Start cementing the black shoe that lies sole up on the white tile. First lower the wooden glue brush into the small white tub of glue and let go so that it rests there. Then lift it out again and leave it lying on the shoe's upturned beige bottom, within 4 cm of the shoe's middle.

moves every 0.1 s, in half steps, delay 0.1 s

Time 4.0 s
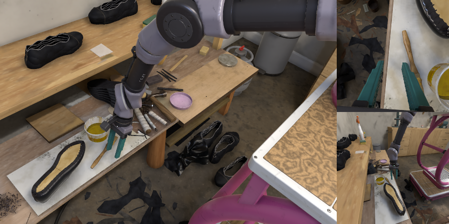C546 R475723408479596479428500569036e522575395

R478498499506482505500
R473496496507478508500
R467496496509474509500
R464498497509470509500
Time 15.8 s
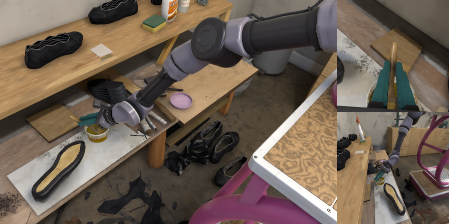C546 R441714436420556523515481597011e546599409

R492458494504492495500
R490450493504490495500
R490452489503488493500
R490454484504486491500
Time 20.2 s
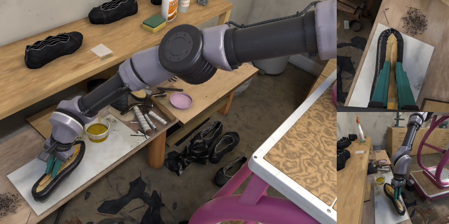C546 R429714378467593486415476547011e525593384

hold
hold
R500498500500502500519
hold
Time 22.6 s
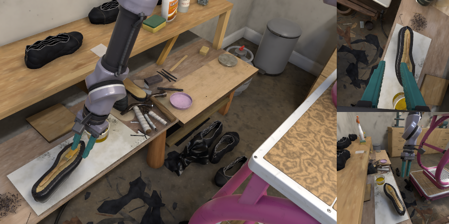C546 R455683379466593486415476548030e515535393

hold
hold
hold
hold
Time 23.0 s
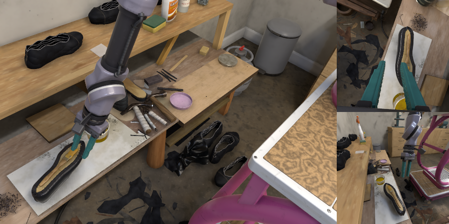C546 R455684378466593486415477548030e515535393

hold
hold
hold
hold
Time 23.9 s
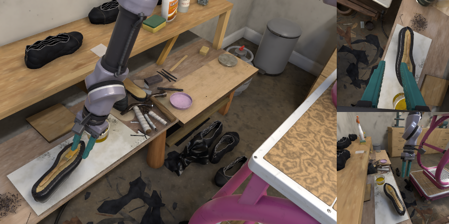C546 R455684378467593486415477548030e515535393

done
